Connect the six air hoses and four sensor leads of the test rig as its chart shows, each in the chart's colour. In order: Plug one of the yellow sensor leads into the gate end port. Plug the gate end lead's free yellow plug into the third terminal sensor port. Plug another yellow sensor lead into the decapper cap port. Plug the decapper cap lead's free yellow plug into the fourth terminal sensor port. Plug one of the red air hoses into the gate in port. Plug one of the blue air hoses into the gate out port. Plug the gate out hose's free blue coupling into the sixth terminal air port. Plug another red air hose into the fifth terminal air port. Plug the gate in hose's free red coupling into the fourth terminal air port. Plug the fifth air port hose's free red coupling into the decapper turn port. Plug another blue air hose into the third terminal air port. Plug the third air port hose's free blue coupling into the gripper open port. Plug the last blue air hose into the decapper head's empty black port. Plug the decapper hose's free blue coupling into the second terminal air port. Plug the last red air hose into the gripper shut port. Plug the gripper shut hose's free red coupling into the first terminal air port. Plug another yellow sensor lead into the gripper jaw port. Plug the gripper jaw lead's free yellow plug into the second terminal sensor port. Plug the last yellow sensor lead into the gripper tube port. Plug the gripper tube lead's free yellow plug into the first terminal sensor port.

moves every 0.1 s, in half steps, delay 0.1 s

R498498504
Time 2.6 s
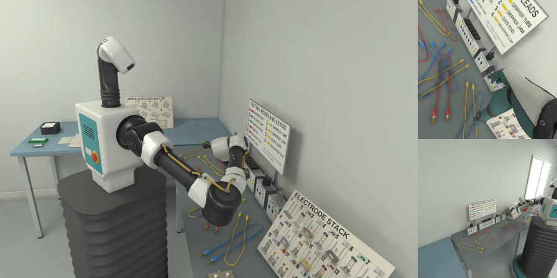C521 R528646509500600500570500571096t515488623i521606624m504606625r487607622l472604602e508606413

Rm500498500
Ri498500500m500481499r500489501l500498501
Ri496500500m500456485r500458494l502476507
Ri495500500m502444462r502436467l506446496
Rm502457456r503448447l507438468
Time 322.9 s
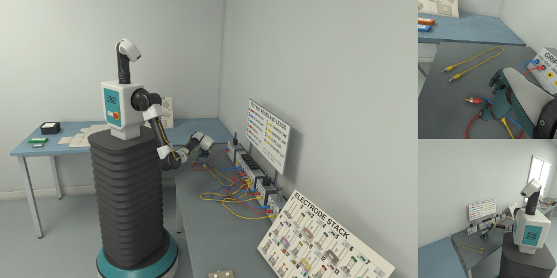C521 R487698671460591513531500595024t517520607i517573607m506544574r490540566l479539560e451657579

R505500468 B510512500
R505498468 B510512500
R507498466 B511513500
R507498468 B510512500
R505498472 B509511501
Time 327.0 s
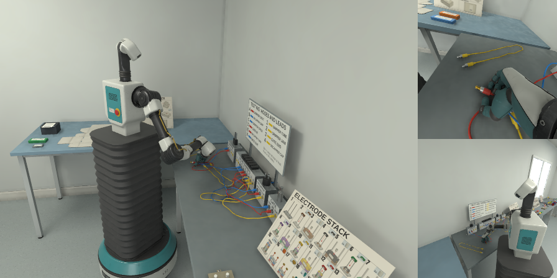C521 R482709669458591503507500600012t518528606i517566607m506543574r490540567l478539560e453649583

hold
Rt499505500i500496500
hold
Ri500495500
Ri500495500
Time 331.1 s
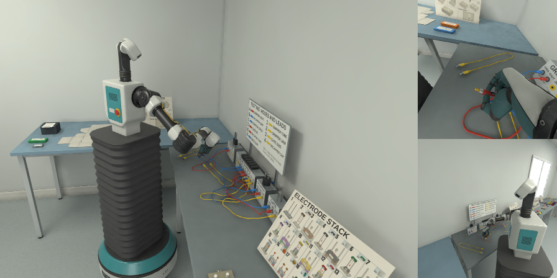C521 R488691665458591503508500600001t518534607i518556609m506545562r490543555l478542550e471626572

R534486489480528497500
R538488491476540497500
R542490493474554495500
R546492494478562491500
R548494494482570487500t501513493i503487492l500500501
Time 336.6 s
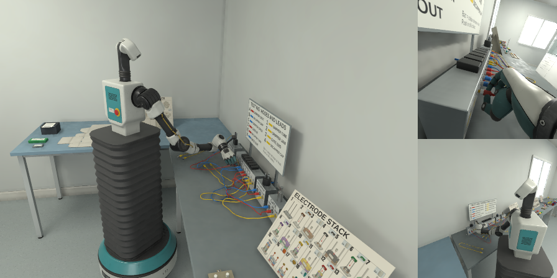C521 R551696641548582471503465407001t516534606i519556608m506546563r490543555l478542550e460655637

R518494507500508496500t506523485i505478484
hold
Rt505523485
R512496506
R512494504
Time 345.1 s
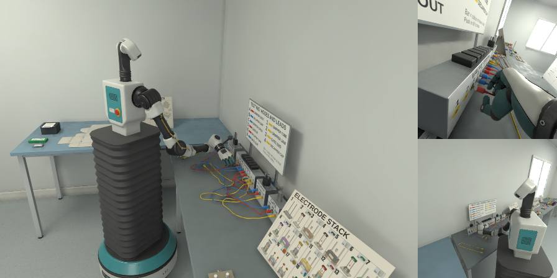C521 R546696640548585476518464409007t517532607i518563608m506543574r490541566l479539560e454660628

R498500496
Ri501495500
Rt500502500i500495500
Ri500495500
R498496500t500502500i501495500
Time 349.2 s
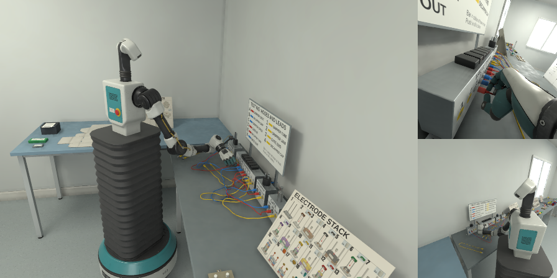C521 R548696641549584477518464408005t518533606i518561607m506543571r490541563l479539558e455659629

R498494500t500499500r500500502l500500501
R496488502t500501500i500499500
R492478506m500500501r500500502
R488470508t500497500i500502500
R478468509502494500500
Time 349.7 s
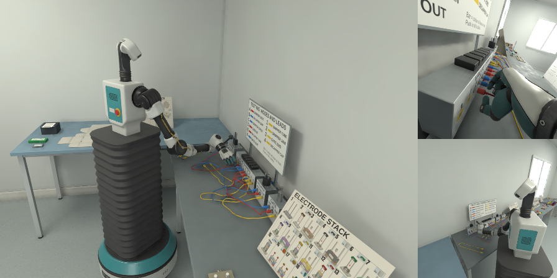C521 R547694641548584477518464408007t518531607i518563608m506543574r490541565l478539559e454660629

R470472505502488502500
R466476503506472502500
R464476505508458504500
R458478509510442504500
R453482516512430506500
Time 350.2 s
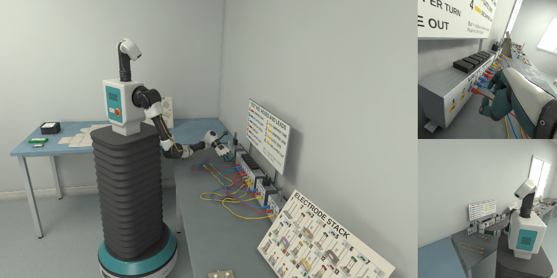C521 R541688643550586491538469413012t518528607i518566608m506543574r490541566l478539559e446663614

R449488520512424510500
R449492526512422512500
R449498528510422512500
R449502530508422514500
R449506530506422514500
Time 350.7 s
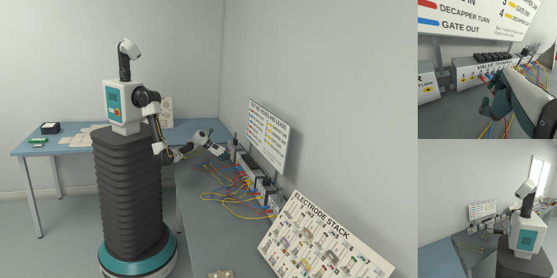C521 R528687650537589527584480450012t518528607i518566608m506543575r490541566l478539559e439655584

R451510532505424516500
R455518530503424516500
R461524527503428516500
R471530523501434516500
R479530521498442514500
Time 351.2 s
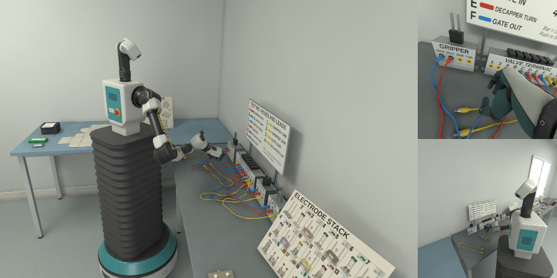C521 R516691657502590543599493509012t518528607i518566608m506543575r490541566l478539559e450636565

R489528516496458508500
R493526514498472504500
R494522512500484502500
R496516510500492502500
R498508506
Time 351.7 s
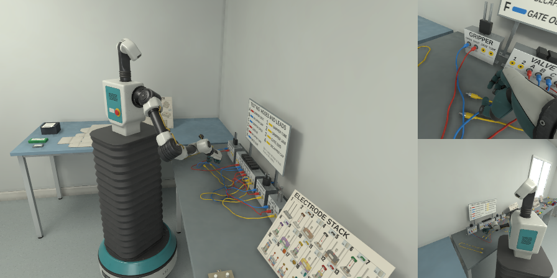C521 R512699660485590540593499537012t518528607i518566608m506543575r490541566l478539559e452637567

hold
hold
hold
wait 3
R500500502
hold
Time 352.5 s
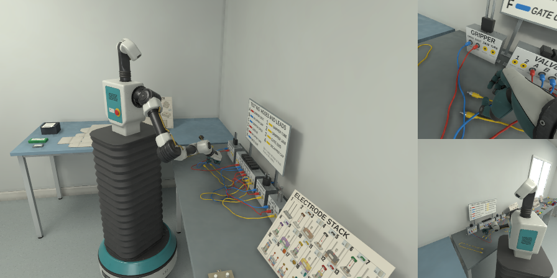C521 R512699660485591540593499537012t518528607i518566608m506543575r490541566l478539559e451638568

hold
hold
R494504510500498500500
R491510520500496500500
R487520528500496500500
R485524531500494500500
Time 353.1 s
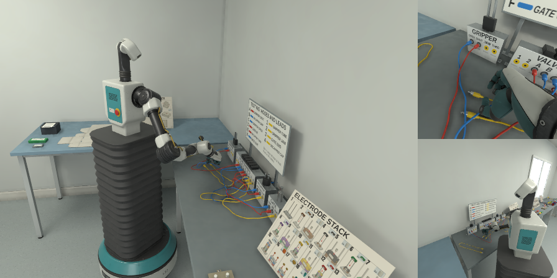C521 R512701662484590540592499538012t518528607i518566608m506543575r490541566l478539559e448643571

R489530524
R493530516498496500500
R496528506
R498522502
R500514500
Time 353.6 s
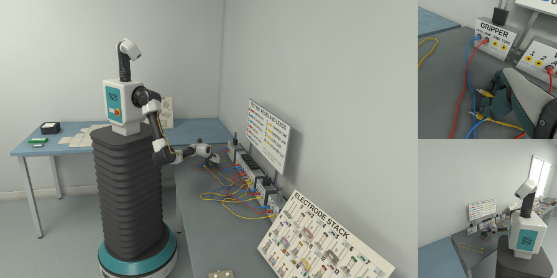C521 R510709666483591538591500541012t518528607i518566608m506543575r490541566l478539559e443651578

hold
Rt499500500
Ri499501500
Rt499505500i500495500
hold
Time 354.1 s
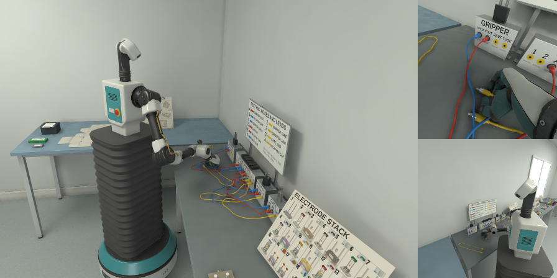C521 R510709666483591539591499541011t518528606i518565607m506543575r490541566l478539559e443651578

hold
Ri500496501
Rt499502501i500496501
Rt499498501i500496501
Rt499496500i500495500
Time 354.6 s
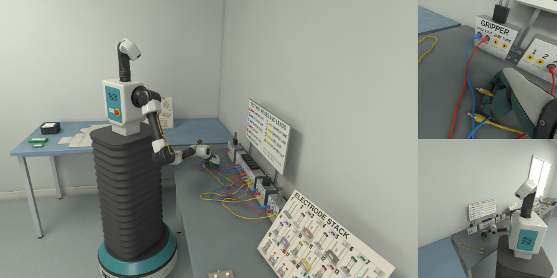C521 R510709666483591539591499541003t518533606i518558608m506543574r490541566l478539559e443651578

Ri501495500
Ri501495500
Ri500498500
Rt500508498i501494496m500500498r500500499l501500499
Rt502516494i503487491m500500497r500500497l501500497
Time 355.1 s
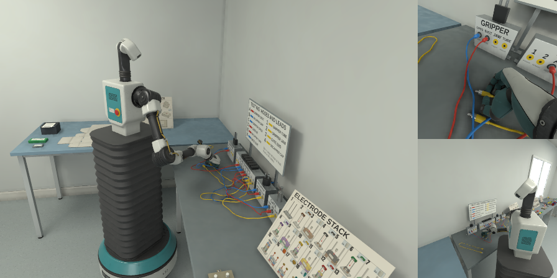C521 R510709666483591539591500541003t518530605i519553607m506543574r490541566l479539559e443651578

Rt502523489i504482486m500500497
Ri504481487m500500497r500500497
Rt502521488i505480486m500500497r500500497l501500497
Rt502521487i505479485m500500497
Rt502521487m500500497r500500497
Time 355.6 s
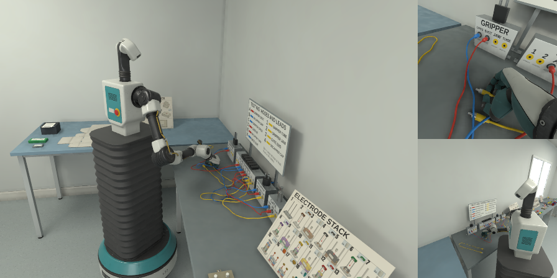C521 R510709666483591539591499541000t519535606i519554608m507543569r490540561l480539555e443651578

Rt502521487i505478484m500500497r500500497l500500498
hold
Rt502522486m500500497r500501498l500501498
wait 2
R498502502m500501498r499501499l500501499
R498496502
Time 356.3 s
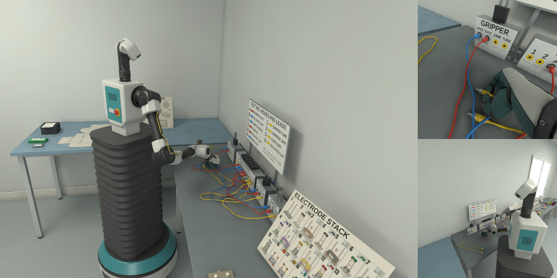C521 R510709666483591539591499541000t519535606i519554608m507543565r491541558l479540552e443651578

R498488502
R498480502i505477483m500501499r500501499l500501499
R500468502t502519489i505480486
R500456502t501515492i504483489m500501498r500501498
R500446504t501511494i503487492l500501499
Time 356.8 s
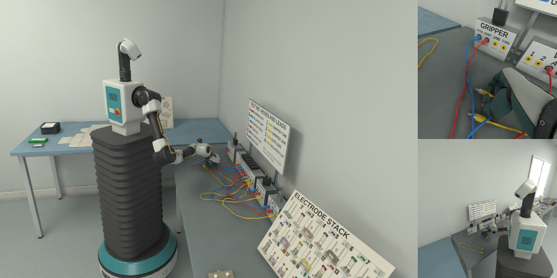C521 R510704666483591538591500541000t518535607i519554609m507545562r490542556l478542551e445648575

R502438510t500511494r500501499
R505442516m500500501
R509452522
R509466522
R507480516
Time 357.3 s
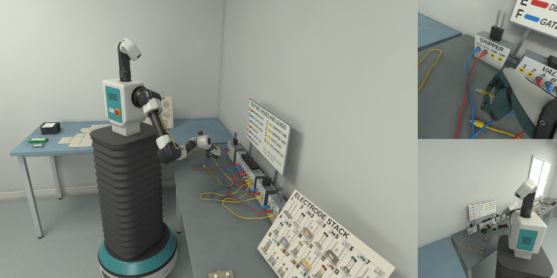C521 R511692669483591538591500541000t518534607i519554609m507545562r490543555l478542550e452643573

R502490510
hold
hold
hold
R504492512500504500500
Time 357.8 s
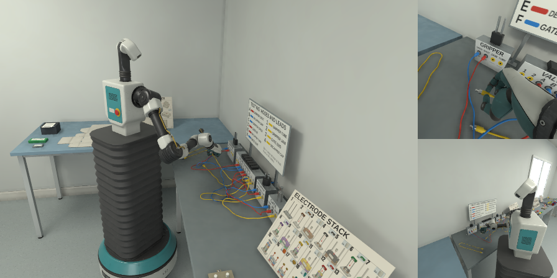C521 R512691670483591538591500541000t518534607i519554609m507545562r490543555l478542550e453643574

R511488522498510502500
R515486527498526504500
R515488527496544508500
R515492529496562512500t501513493i503486491r500500501l500499501
R517494531496572514500
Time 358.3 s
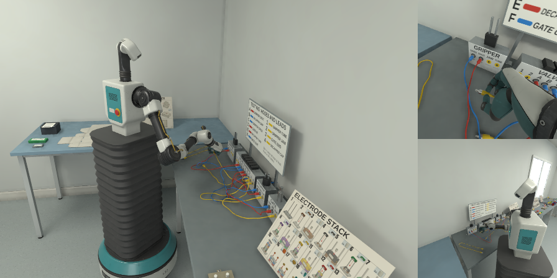C521 R515689676489591541599505516000t518534607i519554609m507545562r490543555l478542550e447655588

R519498533497576516500t502515491i504484489
R519500533499578516500t502518489i504482487
R519504533501580516500t503520488i505480485
R519508531502582514500t503522486i505479483
R523512527506580514500t503523484i506477481
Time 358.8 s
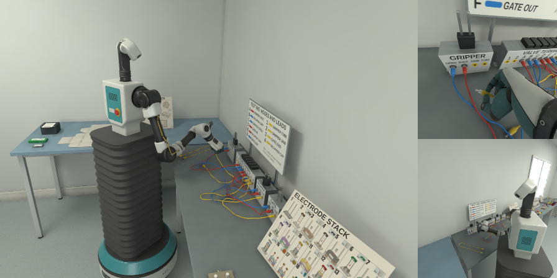C521 R521690683504590544587518454000t518534607i519554609m507545562r490543556l478541551e439665621

R527514523508580514500
R531516517508578512500t502522486i505479483
R530514513510576510500t502518490i504482487m500500499r499501499l500501499
R526512511510570508500t501513493i503486491
R524510509510562506500t501511494i503487492
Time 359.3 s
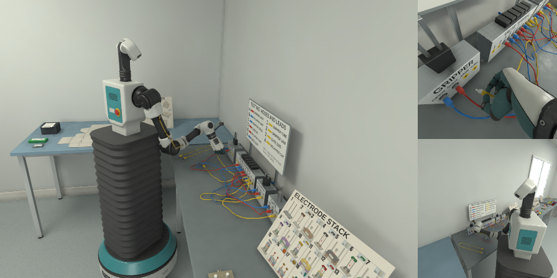C521 R529694687524587542541531414000t518534607i519554609m507545562r490544555l477542550e445662640

R520508507508548504500m500500501l501500500
R520508505506534502500r500499500
R518506503504520502500
R514504504
R508500502
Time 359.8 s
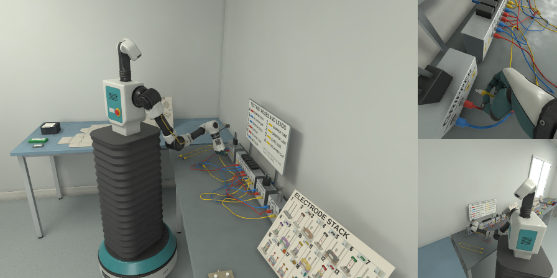C521 R534696688532586539516536408000t518534607i519554609m507545562r490543555l478542550e451658646

R504498502
R500496500500502498500
hold
hold
hold
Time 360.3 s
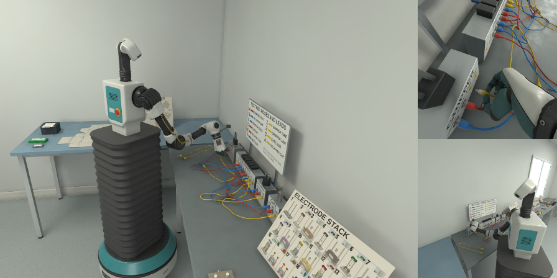C521 R535696689533586539516535408000t518534607i519554609m507545562r490543555l478542550e451658646

hold
hold
R496496500
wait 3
R502494500500500502500
R506492502
R510492504
R510496504
R510496504
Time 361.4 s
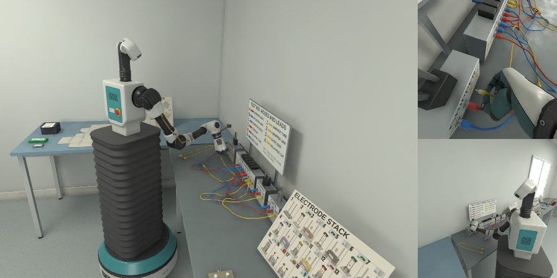C521 R536696689532586539515536408000t518534607i519554609m507545562r490543555l478542550e453656647

R508496502
R508496502
R508496502
R508494502500502500500
R510492504500506502500
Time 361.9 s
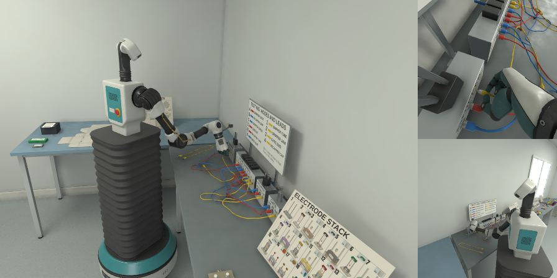C521 R539696690532586539515536408000t518534607i519554609m507545562r490543555l478542550e455655648

R512492504500508502500t502514492i504485490l500500501
R514492504500508502500t502516491i504483488
R516494503500508502500t503519489i505481486
R516492505500510502500t504521487i505479484
Rt504522486i505477482
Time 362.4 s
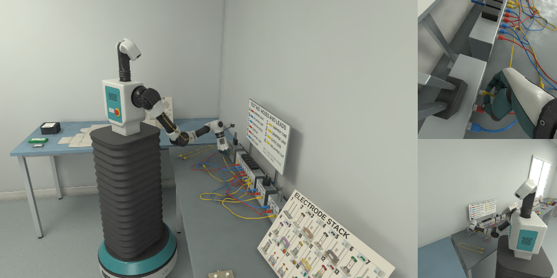C521 R541695690532587537509536407000t516534607i519554609m507545562r490543555l478542551e458652651

R510492504t505523485i506477481
R510494504i506476480
R510494504500500500500
hold
hold
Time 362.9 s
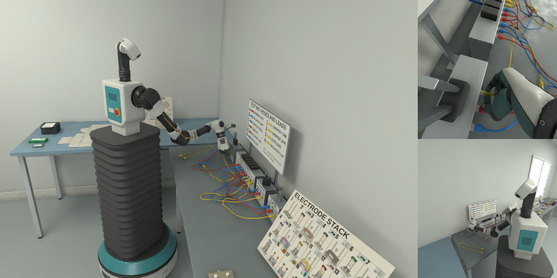C521 R541696690532588536506535407000t515535606i519554610m507545562r490543555l478542551e458652652

hold
R504494500502494496500
R500496500502488494500
R494496498502488494500
R488496496500490496500
R492496498500494498500t504518489i504484486m500499503r500499502l501499502
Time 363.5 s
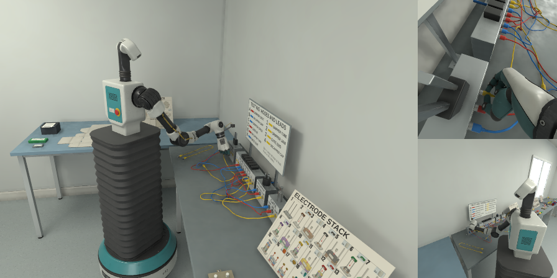C521 R541696690533586539513536408000t516534607i519553610m507545562r490543555l478542551e456654649

R496496500t501506496i501499494m500500504r500499504
Rt500497499i499509498m500499510r500498508l501497507
Rt500495500i499511499m500499505r500499505l500498504
R498496498t500494501i498510500m500500503l500499503
R498496498i499505501m499500502r500500502l501500502
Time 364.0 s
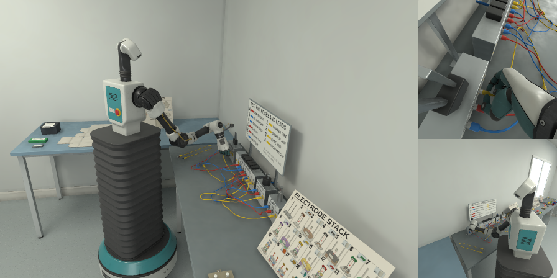C521 R541696690532586539515536408007t517531606i518562608m507544571r490541562l478539556e456654649

R498492498t500499500i500501500m499500504l501500502
R498486496i500499500r500500502
R496478492m500500502r500500502l500500502
R492470488500498500500t500501500r500499502
R481466483498494500500t501504498i501496498m500500499r500499501l501500500
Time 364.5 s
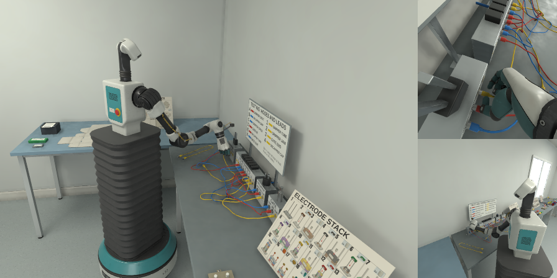C521 R540693689532586539515536408010t517529606i517565608m506544574r490541565l478539559e456655647

R469466477496486502500t500501500i500499500m500500501l501500500
R457468468490468504500t501506498i501494498m500500499r500500499l500500499
R446472458486450506500t501510496i502490496m500500497r500500497l500500497
R440480446480436507500t500501499i500498499m501500500r500501500l500500501
R436490438476430507500t499496502i499503502m500500502r500500501
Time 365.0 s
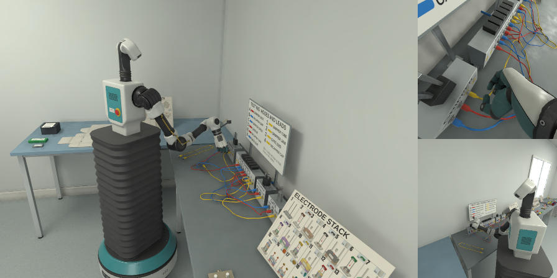C521 R531687682520590539536531412000t518538604i519557605m506544572r490540564l479539558e451660636

R436496434474428503500m500500502l500500502
R436500432474426501500m500500501r500500501
R436500432476426497500
R436504434476426497500
R438510436478428493500
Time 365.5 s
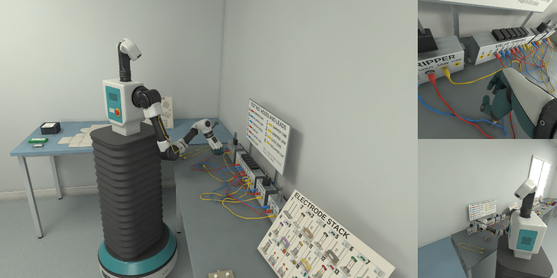C521 R515687665499597525581515444006t517532606i518562608m507544574r490540566l478539560e441664610

R442514440480432491500
R448522448482438489500
R456528458484446491500
R469534471490458492500
R481534483494472494500
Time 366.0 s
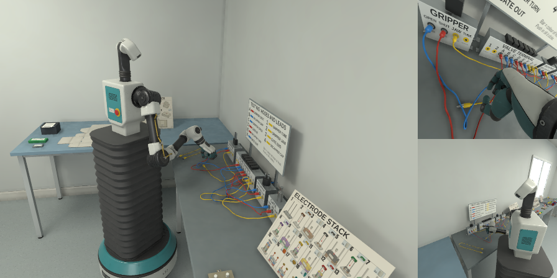C521 R503692651498600508600503491006t517532606i518562608m507544574r490540566l478539560e431658585

R490528492496484496500
R494518498
R498510502
R498504502500500500500
hold
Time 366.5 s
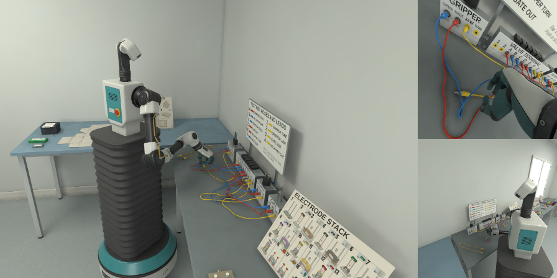C521 R501698649499600505600501501006t517532606i518562608m507544574r490540566l478539560e428657582

hold
hold
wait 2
R502498504
R502500506
hold
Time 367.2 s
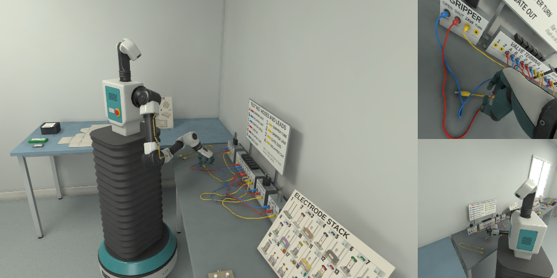C521 R501698649499600505600501501006t517532606i518562608m507544574r490540566l478539560e428657583

hold
hold
R500512504t500501500i500499500
R502528504
R502540506500500498500
R502540506
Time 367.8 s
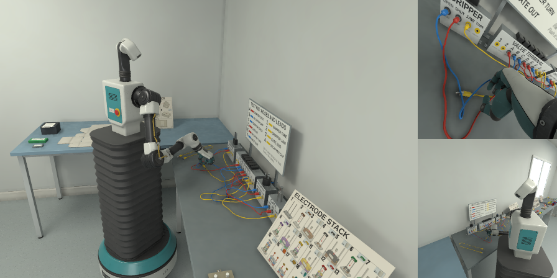C521 R502702650499600505600501501005t517532606i518562608m507544574r490540566l478539560e426659585

R500536504
R498530502
R498520502
hold
R498504502500502500500
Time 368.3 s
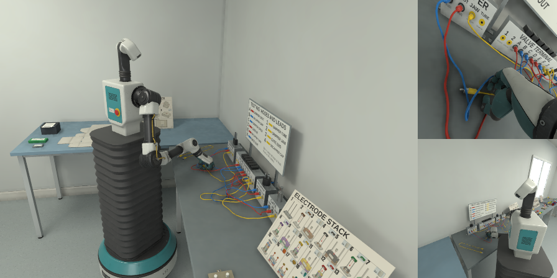C521 R502709650500600505600500501005t517533606i518561607m507544574r490540566l478539560e423660587

Ri500501501
Rt500504501i500496501
hold
hold
Rt500502500i500495500
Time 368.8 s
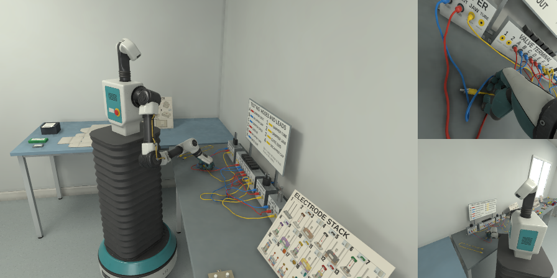C521 R502709650501600506600499501000t517536606i518558608m507543574r490540566l478539560e423660587

R498504500
Rt500497500i500495500
Ri500496500
Ri500496500
Ri500496500
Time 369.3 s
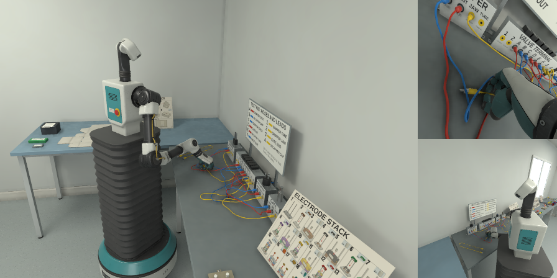C521 R502709650501600506600499501000t517535606i519552607m507543574r490540566l478539560e423660587

hold
Ri500496500
Rt500502499i500498499
Rt501509496i501493496m500500498r500500498l501500498
Rt502515493i503488492m500500497r500500497
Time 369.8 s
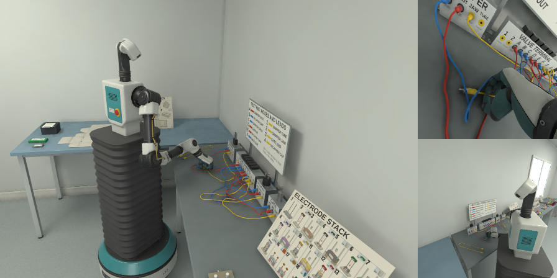C521 R502709650501600506600499501000t518534606i519550607m507543574r490540566l478539560e423660587

Rt501516492i502487491m500500497l501500497
Rt501516492m500500497r500500497
Ri502487491m500500497r500500497l501500497
Rm500500497
R500500498m500500497r500500497l500501498
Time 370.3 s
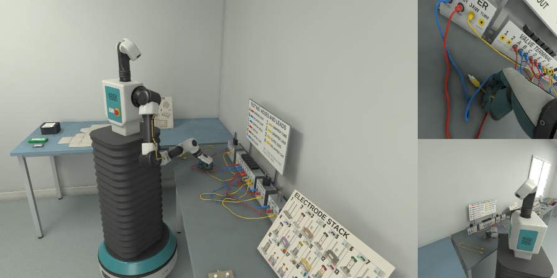C521 R502709650501600505600499501000t518537605i520549606m507544569r490540561l479539556e423660587

R502496494m500500497l500500498
R505492484m500500497r500501497l500500498
R507488476t502516491m500500497l500501498
R509490472r500501498
R509494470i503486490m500501498r500501498l500501499
